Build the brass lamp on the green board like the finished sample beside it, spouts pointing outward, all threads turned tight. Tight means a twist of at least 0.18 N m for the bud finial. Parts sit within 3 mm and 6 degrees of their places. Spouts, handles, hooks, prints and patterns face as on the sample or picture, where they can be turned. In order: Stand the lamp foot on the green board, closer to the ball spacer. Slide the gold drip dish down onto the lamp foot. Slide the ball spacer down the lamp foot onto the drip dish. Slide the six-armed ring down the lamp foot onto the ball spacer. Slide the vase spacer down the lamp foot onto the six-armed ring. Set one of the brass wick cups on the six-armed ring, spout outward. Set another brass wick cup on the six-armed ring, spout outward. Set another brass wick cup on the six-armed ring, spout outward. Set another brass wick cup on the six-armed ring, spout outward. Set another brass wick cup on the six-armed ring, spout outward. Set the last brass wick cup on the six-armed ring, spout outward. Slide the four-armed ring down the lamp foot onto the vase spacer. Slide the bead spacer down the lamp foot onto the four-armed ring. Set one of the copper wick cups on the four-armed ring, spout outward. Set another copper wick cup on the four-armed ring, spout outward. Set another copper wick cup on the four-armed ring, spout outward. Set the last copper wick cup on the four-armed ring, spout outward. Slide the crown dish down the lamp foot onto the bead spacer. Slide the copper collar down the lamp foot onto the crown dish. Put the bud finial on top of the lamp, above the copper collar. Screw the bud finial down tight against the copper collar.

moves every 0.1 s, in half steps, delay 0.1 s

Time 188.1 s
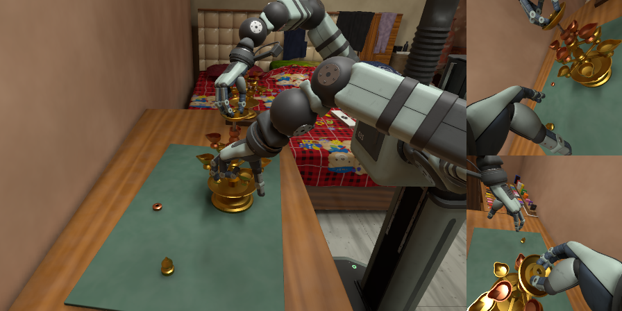C530 R502565418518596478418502443019t512523604i520554605m505555605r492536547e559516498 L504584367500600500584500445080t512510603i520411604m505410605r492466555e577537311

hold
R503500504
R503508504
R502520502
R502528502
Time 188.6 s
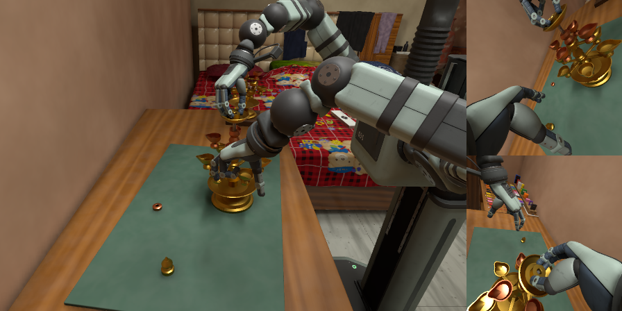C530 R502567418518596478418502443018t512523604i520554605m505555605r492536547e559516498 L504584367500600500584500445080t512510603i520411604m505410605r492466555e577537311

R502532502
R502528502
R502518502t501509497i500497499m500495498
R503506504t500503500i500499500m500498500
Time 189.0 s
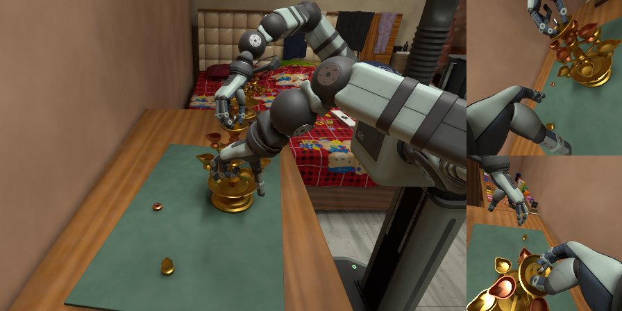C530 R502573418518596478418502443019t512523604i520554605m505555605r492536547e557518499 L504584367500600500584500445080t512510603i520411604m505410605r492466555e577537311

R503500504t500499500i500501500m500501500
hold
Ri500501500m500501500
Rt500499500i500501500m500501500
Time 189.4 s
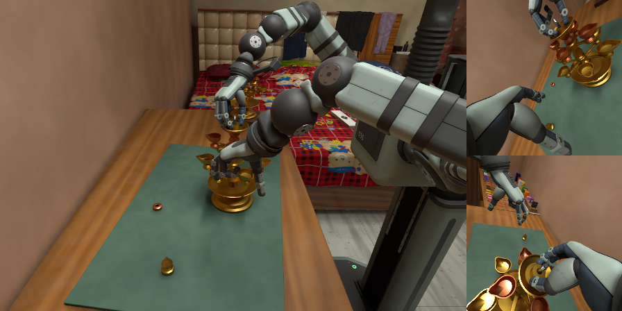C530 R502573418518596477418502443021t512521605i520555605m505556605r492536547e557518499 L504584367500600500584500445080t512510603i520411604m505410605r492466555e577537311

Rt500497500i500503500m500503500
Rt500493500i500507500m500508500r500499502
Rt500494500m500509500r500499504
Rt500496500i500505500m500508500r500498505
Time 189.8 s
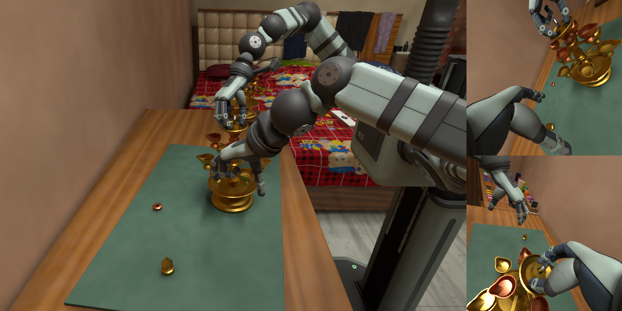C530 R502573418518596477418502443031t512517604i520561605m505561605r492535549e557518499 L504584367500600500584500445080t512510603i520411604m505410605r492466555e577537311

Rm500507500r500499505
R500496502r500499504 L497500505t500494501i500503501m500503500
R497484505t501497500m500506501r500500503 L486506513500502500500t500490501i500506501m500507500
R495470513 L470512524500506500500t500488501i500509501m500510500
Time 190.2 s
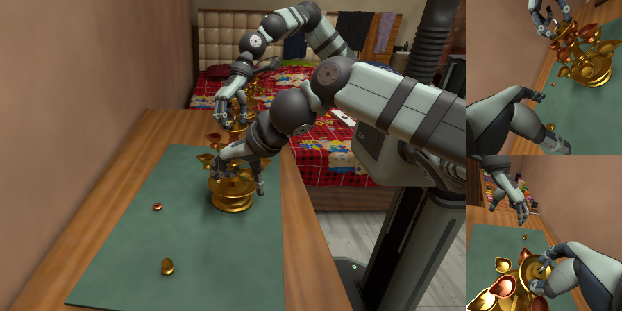C530 R502572418518596478418502443036t512515604i520563605m505566605r492534554e557518499 L503585368500600500583500445079t512505604i520415606m505413605r492466555e576537312

R495458525t501500500m500502501 L451520540500510500500t500488500i500510500m500511500
R497458545502500502500t500501500m500497500 L437528553500510500500t500489500m500511500
R503470575505500505500m500496500 L426534560500512502500t500489500m500512500
R507492596505500505500m500496500 L423536562500512502500t500494500i500503498m500511500
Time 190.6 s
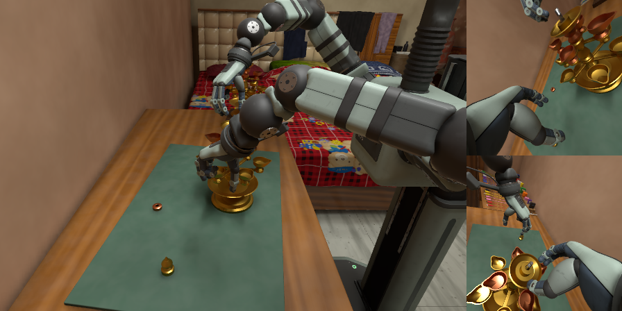C530 R500565427516596479418501443036t513515604i520563605m505566605r492534555e562516503 L490591377501600500579500439053t512491605i520425606m505427605r492466555e563535322

R511520604507500505500e528518568 L420538561500512502500t500496500i500506499m500505500
R511542604507500505500 L420538561500512502500t500498500i500505500m500504500
R510556600507500507500 L420540557500510502500t500495500i500500501m500501500
R509560594507500505500 L420542557500510500500t500501500i500501500
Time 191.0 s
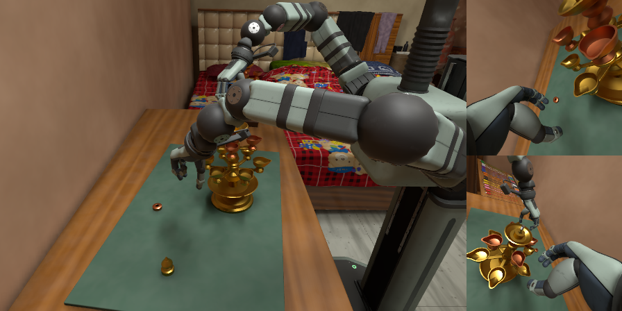C530 R502572449512598483418501443035t513516604i520563605m505563605r492534555e569520518 L472599390500600500574500432043t512487605i520430605m505433605r492466555e549539338

R509560588507500505500 L421542554500510500500t501500500i500505500m500501500
R509552576507500505500 L423544554500510502500t500498500i500502500m500502500
R507538556 L428548549500508502500t501500500m501500500
R505522534 L439550541500506502500t500501500i500502500m501500500
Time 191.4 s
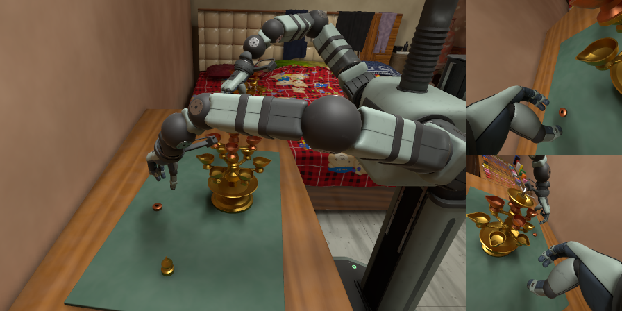C530 R503583465509599487418500443035t513516604i520563605m505563605r492534555e573527528 L456609402501600500568499427040t513486605i520432606m505434605r492466555e537549360

R503508516502500502500 L458544527500504502500t500501500
L478534513
L494516501500500502500
R503498495 Lm499500500
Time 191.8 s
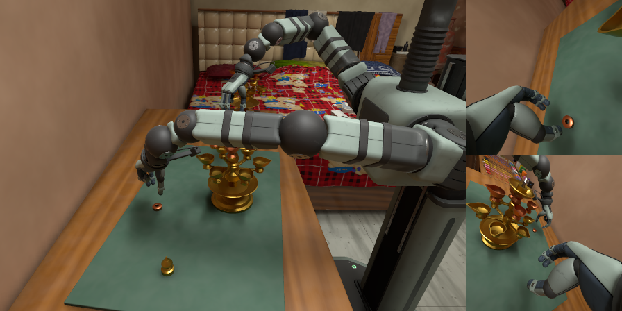C530 R503584468508599488418500443035t513516604i520563605m505563605r492534555e574527530 L450617406501600500567499425040t513487605i520434606m506434605r492466555e534559372

hold
hold
hold
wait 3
R503498495 L505500495
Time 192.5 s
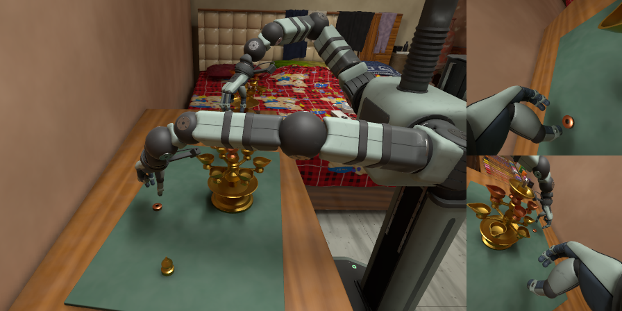C530 R503584467509599488418500443035t513516604i520563605m505563605r492534555e574527529 L449617406500600500567500426040t513487605i520434606m505434605r492466555e534559372

L507500495
R503498495
hold
hold
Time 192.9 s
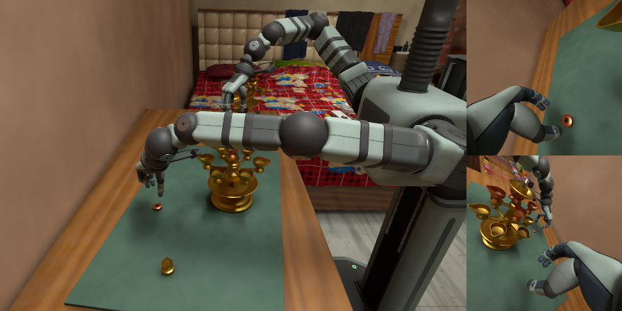C530 R503584467509599488418500443035t513516604i520563605m505563605r492534555e574527529 L450617405500600500567500426040t513487605i520434606m505434605r492466555e534559371

hold
L504508497
L502522498500500502500
L502540498
L502550498
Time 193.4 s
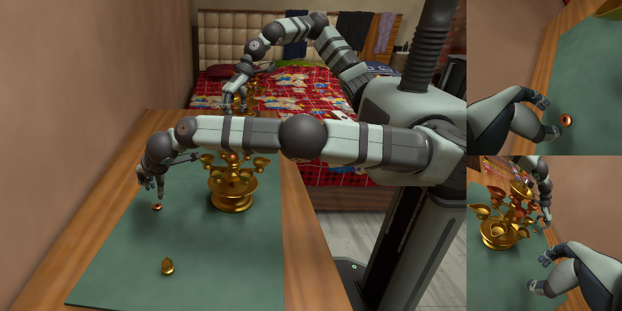C530 R503584467509599488418500443035t513516604i520563605m505563605r492534555e574527529 L449622405500600500567500426040t513487605i520434606m505434605r492466555e533562371

L504548499
L504540499t500498500i500502500m500501500
L504528499t500495500i500505500m500505500
L506518499i500505500
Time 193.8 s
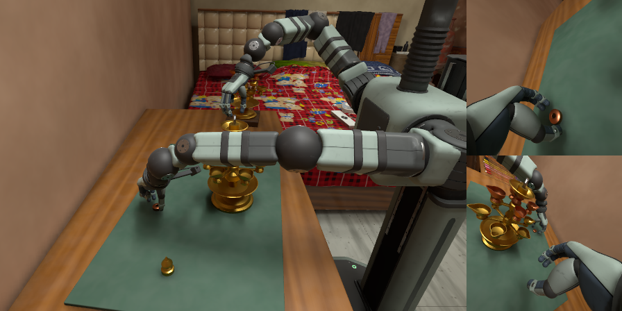C530 R503584467509599488418500443035t513516604i520563605m505563605r492534555e574527529 L449631406500600500567500426037t513485605i520436606m505435605r492466555e533568373

L506508499t500495500i500506500m500505500
Lt500496500i500506500m500505500
Lt500496500i500506500m500505500
Lt500496500i500506500m500505500
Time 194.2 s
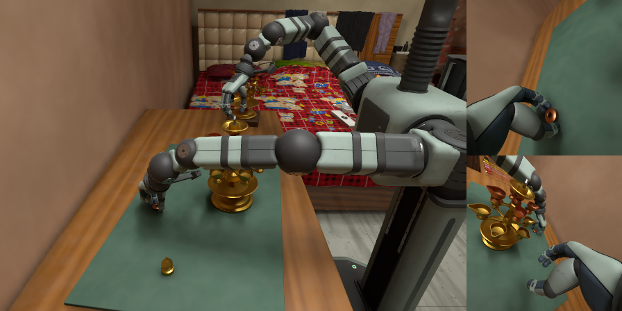C530 R503584467509599488418500443035t513516604i520563605m505563605r492534555e574527529 L449632406500600500567500426025t513480605i520443606m505442605r492466555e533569373

Lt500495500i500506500m500505500
Lt500497500i500502500m500505500
Lt500500499m500505500
Li500500499m500505500
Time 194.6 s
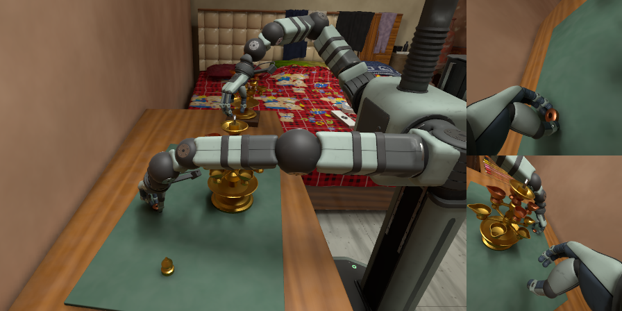C530 R503584467509599488418500443035t513516604i520563605m505563605r492534555e574527529 L449632406500600500567500425020t513479605i520445606m505447605r492466555e533568373

Lt500494499i499505499m500500499
Lt500489498i499506499m500501499r500500498
L505496497m500499499
L505488497t501491499m500501500r500500497
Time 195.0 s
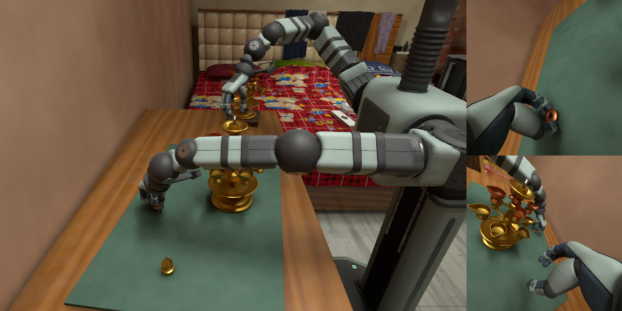C530 R503584467509599488418500443035t513516604i520563605m505563605r492534555e574527529 L449632406500600500567500425018t512478604i520446606m505447605r492466554e533568372

L505474497t502493499m500502499
L512454498i499507498m500503499r500500498
L522436498500502500500r500500498
L532418496502502500500
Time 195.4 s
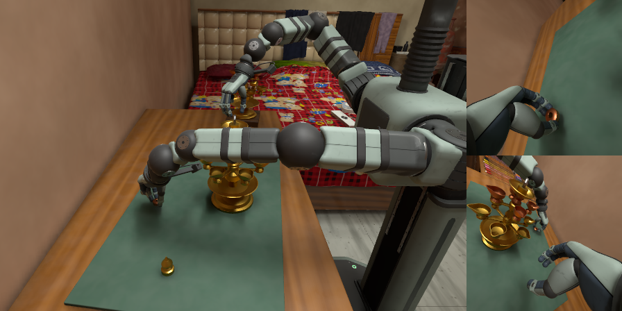C530 R503584467509599488418500443035t513516604i520563605m505563605r492534555e574527529 L451623405500600500566500425018t513478605i520446606m505447605r492466551e534560368

L542406496
L550404496t501491498r500499498
L557408501
L564412502500500498500t501490498i499507498
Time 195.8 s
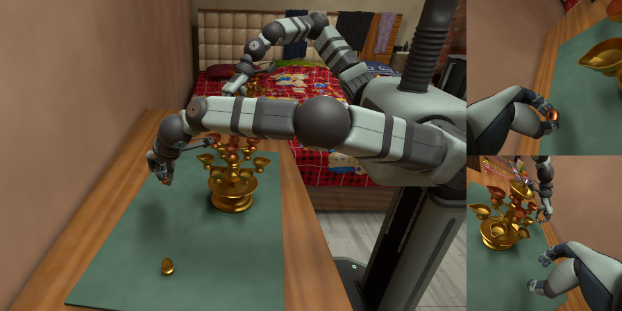C530 R503584467509599488418500443035t513516604i520563605m505563605r492534555e574527529 L460604405499600501566501425018t513478605i520446606m505448605r492465549e539544357

L568414503502498498500r500499498e535446458
L568416503502496498500e535452462
L568416503502496498500e537452470
L568414505500492498500e540452478
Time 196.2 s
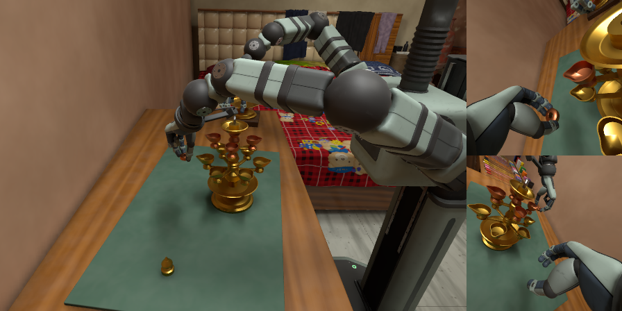C530 R503584467509599488418500443035t513516604i520563605m505563605r492534555e574527529 L474586406500600502568501427018t512477605i520446606m505447605r492464547e548532348

L567416507500490498500
L565414509500488498500
L564416512502486500500
L562428512502486500500
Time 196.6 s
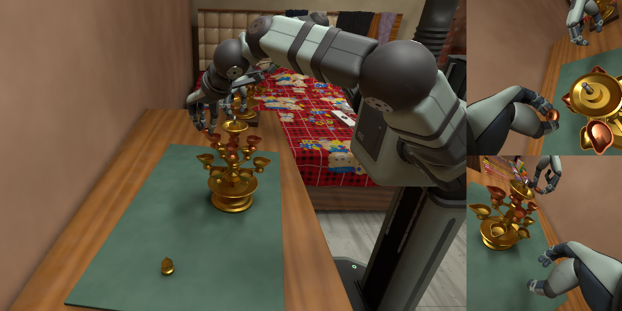C530 R503584467509599488418500443035t513516604i520563605m505563605r492534555e574527529 L488568408501600502574501433018t512477605i520446606m505447605r492464547e557522345

L556446513500488498500
L544472518500492498500
L532494518
L518502511500498500500
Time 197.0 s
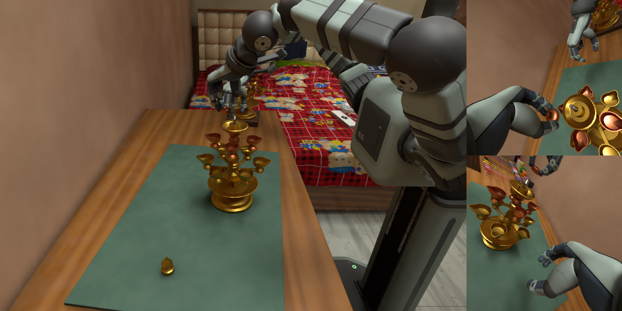C530 R503584467509599488418500443035t513516604i520563605m505563605r492534555e574527529 L497561412501600502578500438018t512477605i520446606m505447605r492464547e562517345

hold
hold
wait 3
L500500500
hold
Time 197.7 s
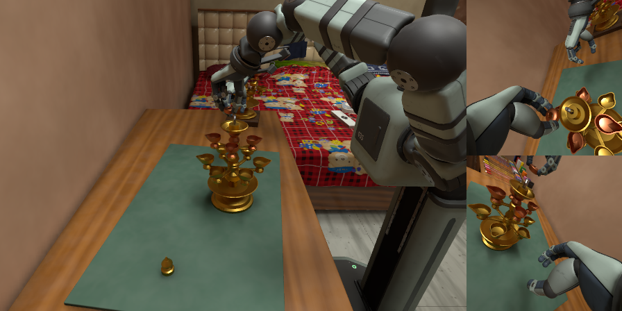C530 R503584467509599488418500443035t513516604i520563605m505563605r492534555e574527529 L497562412501600502579500438018t512477605i520446606m505447605r492464547e562517345

L500500500t502490497i499508497
hold
hold
hold
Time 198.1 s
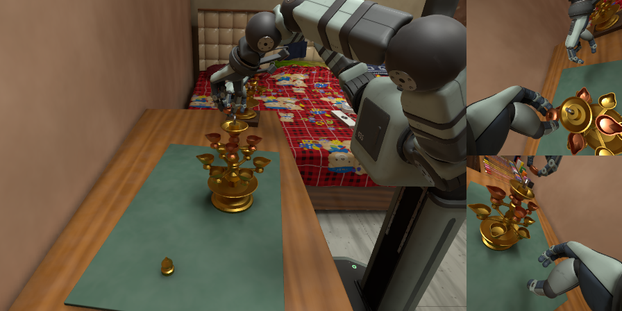C530 R503584467509599488418500443035t513516604i520563605m505563605r492534555e574527529 L497562413501600502579500438018t512477605i521446606m505448605r492464547e562517345

hold
hold
L512500508
L520502518
L522508520
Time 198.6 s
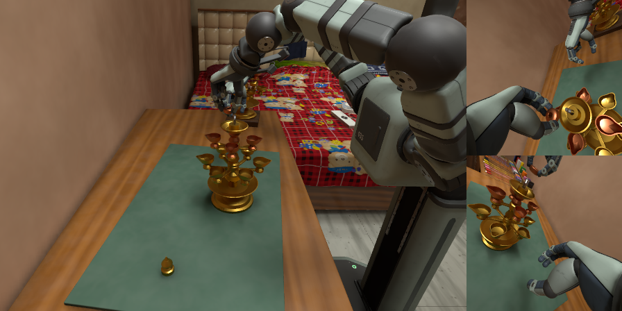C530 R503584467509599488418500443035t513516604i520563605m505563605r492534555e574527529 L498562414501600502579500438018t512477604i521446606m505448605r492464547e562517346

L518512517
L510516510
L505516503
L502516498
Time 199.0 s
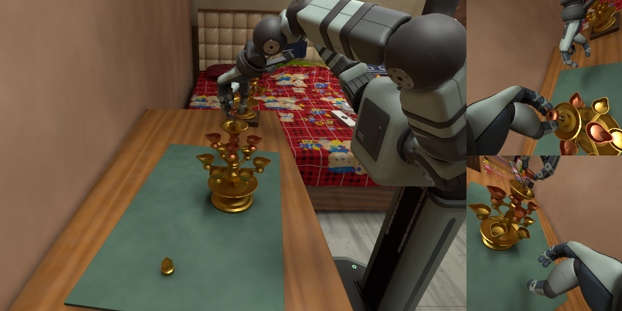C530 R503584467509599488418500443035t513516604i520563605m505563605r492534555e574527529 L501565417501600502579500438018t512477604i521446606m505448605r492464547e561517346

L502514498t503490498i498508498
L504508497
hold
hold
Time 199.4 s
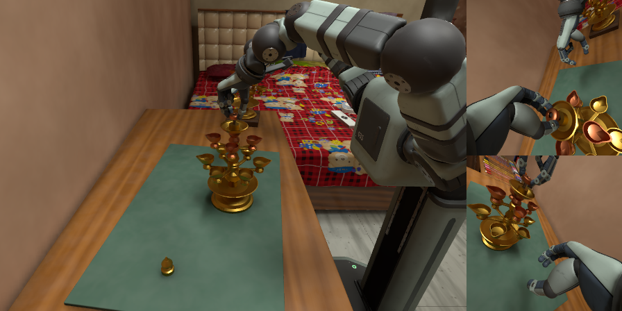C530 R503584467509599488418500443035t513516604i520563605m505563605r492534555e574527529 L501568417501600502579500438018t513477605i520446606m505448605r492464547e561518345

hold
L502506500
L502514500
L502518498
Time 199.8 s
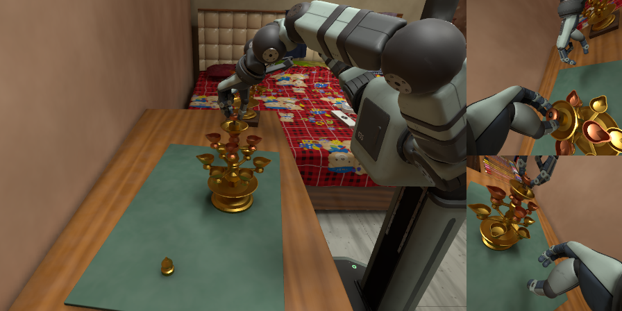C530 R503584467509599488418500443035t513516604i520563605m505563605r492534555e574527529 L501569417501600502579500438018t514477605i520446606m505448605r492464547e560519345

L502516498t501493498i499507498m500501499
Lt500498500i500502500m500501500
Lt500501500i500499500m500499500
L504498499
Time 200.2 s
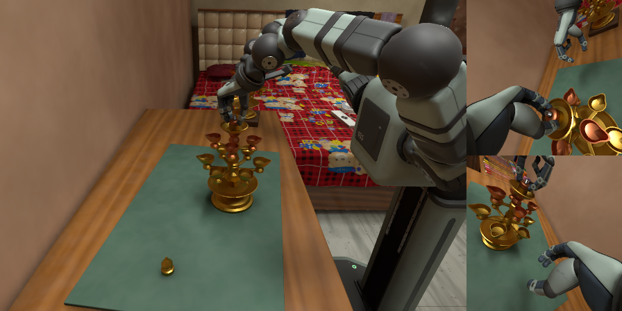C530 R503584467509599488418500443035t513516604i520563605m505563605r492534555e574527529 L501571417501600502579501438019t514479605i520445606m505447605r492464547e560519345

Lt500501500i500499500m500499500
Li500499500m500498500
Lt500503500i500497500m500496500
Lt500506499i500493499m500493500r500501502
Lt500508499i500490499m500490500r500501504
Lr500502505
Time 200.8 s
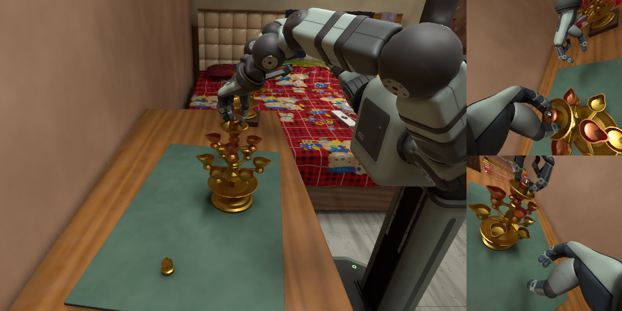C530 R503584467509599488418500443035t513516604i520563605m505563605r492534555e574527529 L501571417501600502579500438032t513484604i520439605m505440605r492465549e560519345

Lt499503500i500496500m500494500r500501505
Lr500501504
L502494498r500500503
L502482498
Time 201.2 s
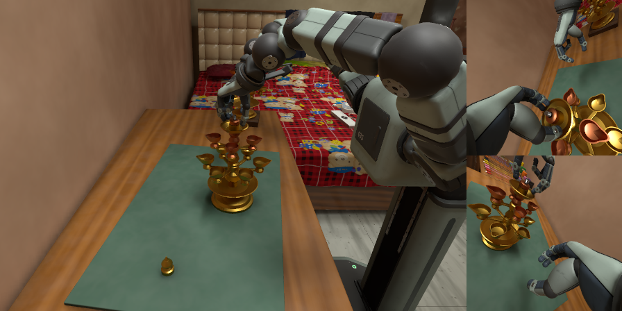C530 R503584467509599488418500443035t513516604i520563605m505563605r492534555e574527529 L501571417501600502579500438040t513487604i520434605m505434605r492466554e560519345

L501470494
L498462488e504494501
L489468474
L476488454
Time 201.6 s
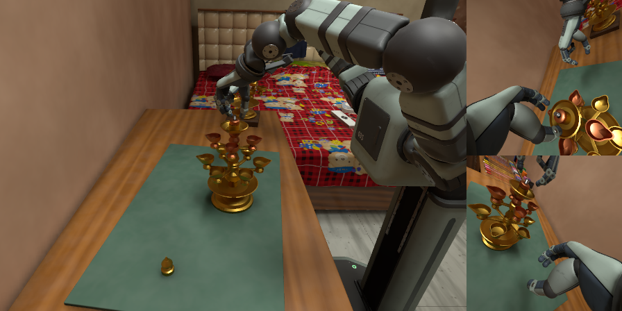C530 R503584467508599488418500443035t513516604i520563605m505563605r492534555e574527529 L500564415501600502579501438040t513487604i520434605m505434605r492466555e561518345

R502500498 L467510435
L460524420
L456536415
L457546417498500502500
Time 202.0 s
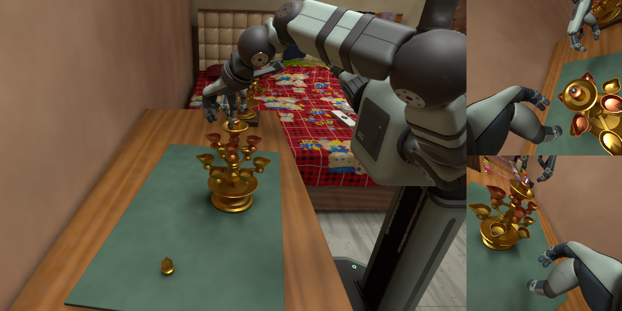C530 R503584467509599488418500443035t513516604i520563605m505563605r492534555e574527529 L491569399501600502579500438040t513487604i520434605m505434605r492466555e561522337

L462554422
L463560426
L464566430e484544473
L464570430e483546475
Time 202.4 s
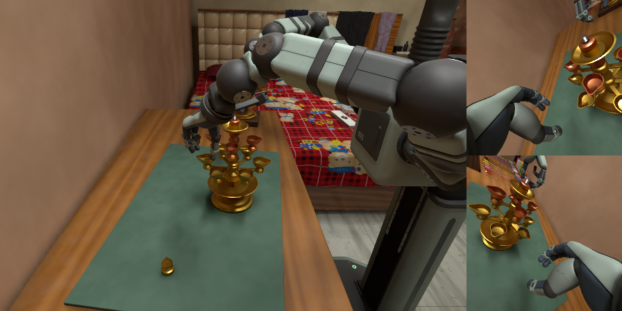C530 R503584467509599488418500443035t513516604i520563605m505563605r492534555e574527529 L483582383501600501579500438040t513487604i520434605m505434605r492466555e559530330

L464568432e484544481
L466570429
L466570431
L464570432498500502500
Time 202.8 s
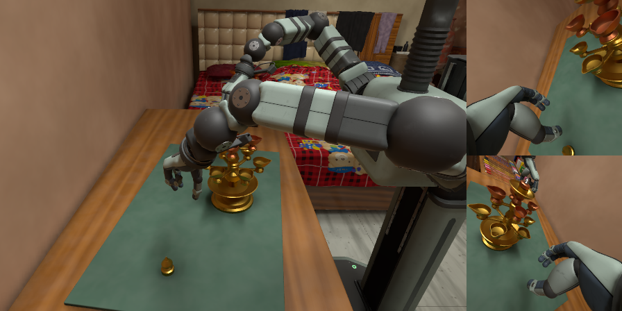C530 R503584467509599488418500443035t513516604i520563605m505563605r492534555e574527529 L475597368501600501578500438040t513487604i520434605m505434605r492466555e557539326

L467570435
L469572439
L474568450
L484556469
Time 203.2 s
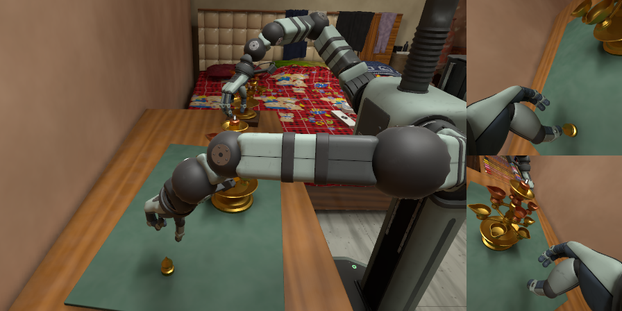C530 R503584467509599488418500443035t513516604i520563605m505563605r492534555e574527529 L468610357500600501578500438040t513487604i520434605m505434605r492466555e554545326

L493536487
L501516496
hold
hold
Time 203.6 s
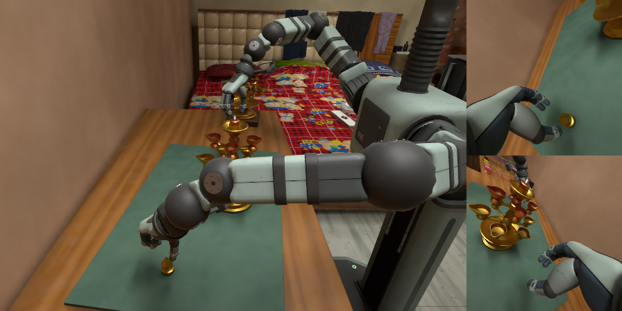C530 R503584467509599488418500443035t513516604i520563605m505563605r492534555e574527529 L467617354500600501578500438040t513487604i520434605m505434605r492466555e552550326

hold
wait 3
L502496502
hold
hold
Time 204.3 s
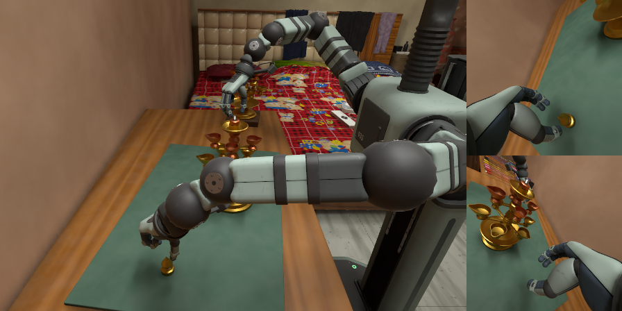C530 R503584467509599488418500443035t513516604i520563605m505563605r492534555e574527529 L467617354500600501578501438040t513487604i520434605m505434605r492466555e552550326

hold
L502510502498500500500
L500522502
L500540502
L500550502t500498500i500502500m500501500
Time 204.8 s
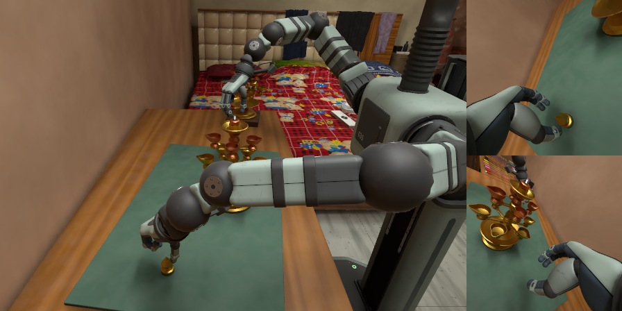C530 R503584467509599488418500443035t513516604i520563605m505563605r492534555e574527529 L466622354500600500578500438040t513487604i520434605m505434605r492466555e551552326

L502550502t500495500i500505500m500504500
L502540502i500505500
L504530501t500495500i500505500m500504500
L504520499t500496500i500505500m500504500
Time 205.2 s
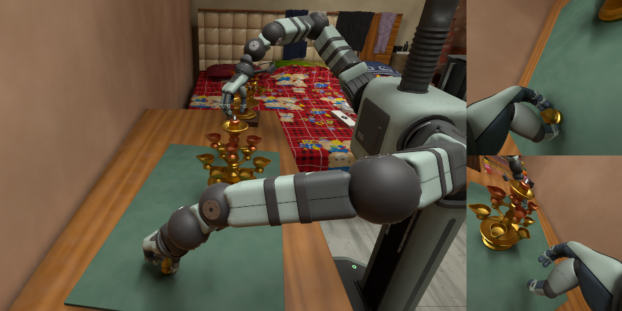C530 R503584467509599488418501443035t513516604i520563605m505563605r492534555e574527529 L467631354500600500578500438031t513483604i520439605m505438605r492466555e549556326

L502508500t500496500i500505500m500504500
Lt500496500i500505500m500504500
Lt500496500i500505500m500504500
Lt500501500i500501500m500504500
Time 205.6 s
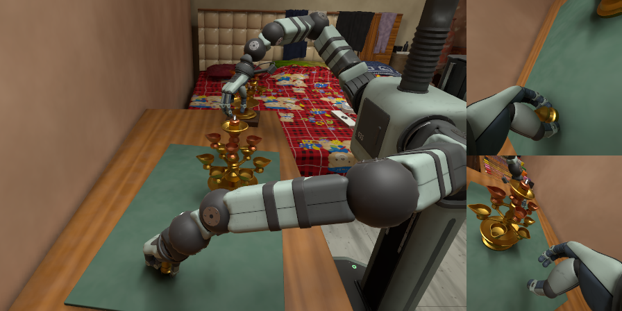C530 R503584467509599488418500443035t513516604i520563605m505563605r492534555e574527529 L466632354500600500578500438024t512480605i520444606m505443605r492466555e549557326

Lm500504501
Lm500504501
Lm500505500
Lt500494499i499504499m500501499
L502496500t501487498i499506499m500503498r500500498
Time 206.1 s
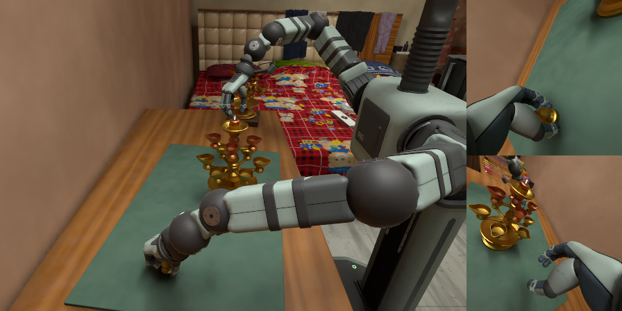C530 R503584467509599488418500443035t513516604i520563605m505563605r492534555e574527529 L466632354500600500578500438024t513482605i520444606m505447606r492466555e549557326

L502488500
L505474503t501490498r500500497
L511454512t501490498i499506498m500504498e505484497
L517436525t501489497i499508497m500505497r500500498
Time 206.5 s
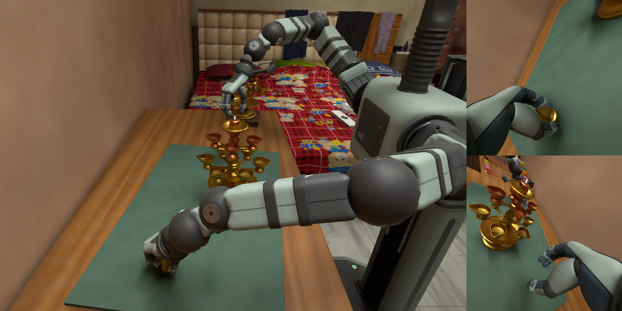C530 R503584467509599488418501443035t513516604i520563605m505563605r492534555e574527529 L467629355500600500578500438021t513479605i520445606m505446605r492466553e550555326

L526422538t501487496m500506497r500500498
L532412549500500498500t501485496i499509498r500500498
L535408554t502483495i498509498m500506498r500500498
L536408560500498498500r500500498
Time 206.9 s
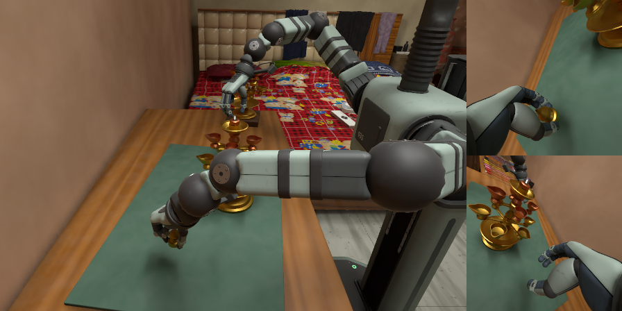C530 R503584467509599488418501443035t513516604i520563605m505563605r492534555e574527529 L472613363500600500578500438020t512479604i521445605m505447604r492466550e555545325

L539414564500496498500r500500498
L544420569500494498500i498510497r500499498
L545428573500490500500e507464517
L546432576500488500500
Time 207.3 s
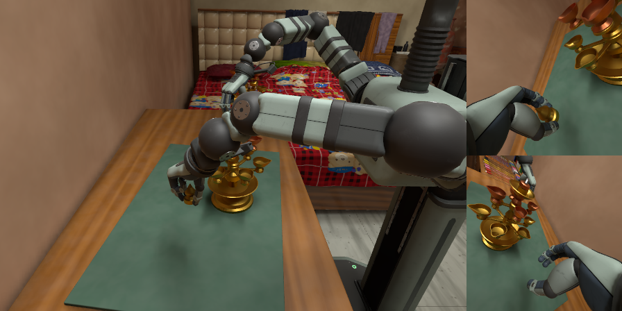C530 R503584467509599488418501443035t513516604i520563605m505563605r492534555e574527529 L480595377501600500581499441020t512478604i520445606m505446605r492466548e558535327

L544432577502490498500
L544428577502492498500r499499499
L542426577500492498500
L541426573500494500500
